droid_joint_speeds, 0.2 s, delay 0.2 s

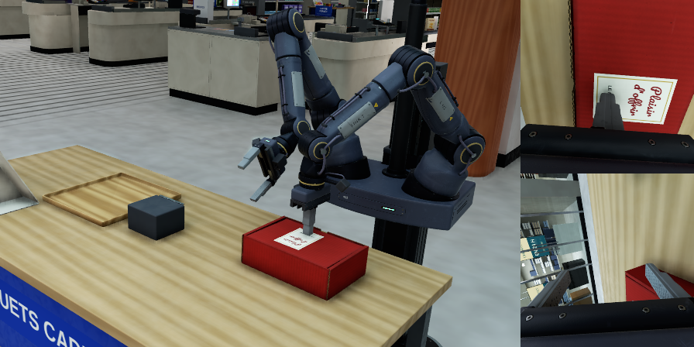R joints 1 27 2 136 22 -50 -120, 502 -219 181, 88 -10 -47, -47 5 -88, 110. L joints -34 58 -10 80 -12 53 -60, 496 -36 92, 0 0 -100, 99 -12 0, 0. Torso joints 531. Base. Camera 1715 579 702, -80 -51 -32, -55 84 5

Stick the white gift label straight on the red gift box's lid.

[0.00, 0.00, 0.00, -0.01, 0.00, 0.01, 0.00, 0.00, 0.01, 0.03, 0.00, -0.02, 0.00, 0.00, -0.01, 1.00, -0.001, 0.000, 0.000, 0.00]
